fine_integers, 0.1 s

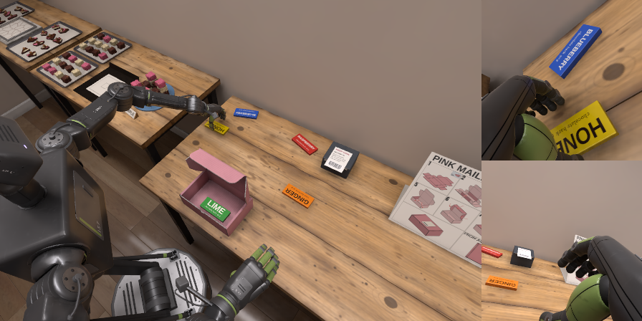R 468 -296 1098, 46 45 -76, 81 14 57, 64, tips 16 7 125, 21 86 125, 4 86 125, -13 86 122, -27 89 109. L 604 477 839, 2 1 -100, -85 -53 -2, 70, tips 15 -4 124, 21 -90 125, 4 -89 125, -12 -90 122, -27 -88 110. Base. Camera 395 -515 1842, 18 58 -80, 92 -39 -8
46763,-29561,109786,16994,22894,10325,6390,1554,729,12465,2124,8611,12528,413,8625,12502,-1285,8638,12177,-2721,8865,10922,60393,47716,83854,-27276,15210,-112,7034,1483,-412,12439,2061,-8959,12525,392,-8933,12548,-1196,-8965,12154,-2702,-8788,10953,0,0,0

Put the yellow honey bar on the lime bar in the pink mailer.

46812,-29592,109767,16995,22892,10334,6390,1626,716,12380,2118,8645,12525,417,8641,12504,-1282,8654,12178,-2712,8863,10922,60449,47725,81486,-27295,15090,-179,6991,1453,-381,12432,2065,-8940,12526,388,-8915,12546,-1200,-8947,12154,-2769,-9206,10810,18,-16,0
